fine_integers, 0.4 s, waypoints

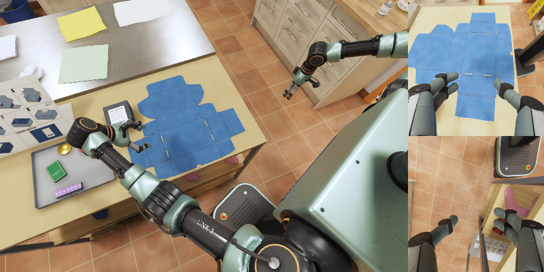R 344 -468 979, 0 0 -100, 0 100 0, 64, tips 0 -41 146, 12 40 146, -12 40 146. L 608 219 1061, -12 -58 -81, -94 32 -10, 63, tips 0 41 145, 12 -39 146, -12 -39 146. Base. Camera 223 277 1780, 28 -30 -91, -69 -72 2
34360,-46787,97907,2,-31388,-25,6409,0,-4149,14578,1151,3970,14641,-1152,3970,14641,60829,21863,106075,14956,-21588,5939,6294,0,4055,14545,1151,-3948,14643,-1152,-3949,14643,0,0,0

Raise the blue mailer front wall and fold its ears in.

34327,-46781,88067,0,-31402,-16,6373,0,-4146,14585,1152,3980,14634,-1152,3980,14634,60841,21860,96204,14958,-21588,5945,6367,0,4087,14547,1152,-3986,14646,-1151,-3987,14646,15,20,2
